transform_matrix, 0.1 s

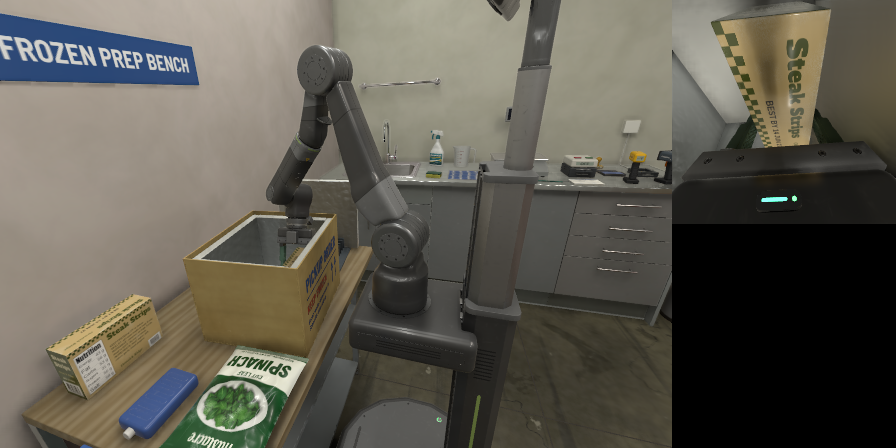R 391 -43 166, -3 35 -94, -100 -9 0, 73. Base. Camera -33 711 650, 32 -87 -38, -94 -33 -5
matrix: 0.080 -0.996 -0.032 0.391 -0.934 -0.086 0.347 -0.043 -0.349 0.002 -0.937 0.166; gripper: 0.073
base: 0.000 0.000 0.000

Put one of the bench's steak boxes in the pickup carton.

matrix: 0.079 -0.996 -0.032 0.390 -0.933 -0.085 0.349 -0.044 -0.350 0.002 -0.937 0.162; gripper: 0.070
